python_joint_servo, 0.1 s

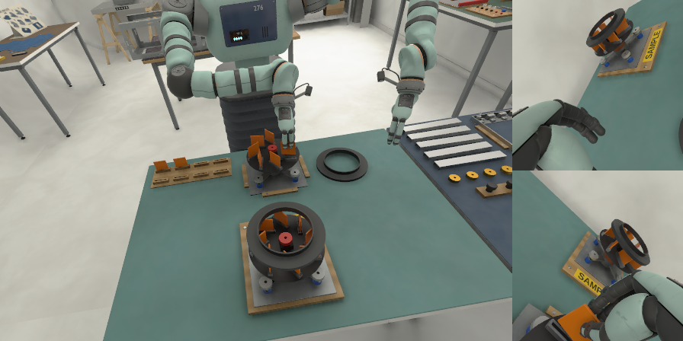R joints 71 16 -73 93 73 -120 140, 460 45 146, -1 -1 -100, 98 -22 -1, 0, tips 13 34 104, 20 45 105, 4 44 105. L joints 99 75 -125 94 -65 16 162, 530 331 173, 0 0 -100, -87 50 0, 46, tips 13 -10 104, 20 -68 105, 6 -69 105. Torso joints 316. Base. Camera 1099 -88 644, -74 3 -67, 13 99 -10
right.servo_j([1.236, 0.281, -1.273, 1.631, 1.273, -2.101, 2.437])
right.gripper.move(0.000)
right.move_thumb(0.013, 0.034, 0.104)
right.move_index(0.020, 0.045, 0.105)
right.move_middle(0.004, 0.044, 0.105)
left.servo_j([1.722, 1.308, -2.185, 1.642, -1.127, 0.279, 2.832])
left.gripper.move(0.046)
left.move_thumb(0.013, -0.010, 0.104)
left.move_index(0.020, -0.068, 0.105)
left.move_middle(0.006, -0.069, 0.105)
torso.move(0.316)
base.move(0.000, 0.000, 0.000)

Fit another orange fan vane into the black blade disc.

right.servo_j([1.229, 0.280, -1.277, 1.628, 1.258, -2.088, 2.432])
right.move_thumb(0.015, 0.047, 0.099)
right.move_index(0.019, 0.039, 0.102)
right.move_middle(0.004, 0.037, 0.102)
left.servo_j([1.718, 1.309, -2.181, 1.641, -1.125, 0.280, 2.827])
left.move_thumb(0.014, -0.010, 0.104)
left.move_index(0.020, -0.069, 0.105)
left.move_middle(0.005, -0.069, 0.105)
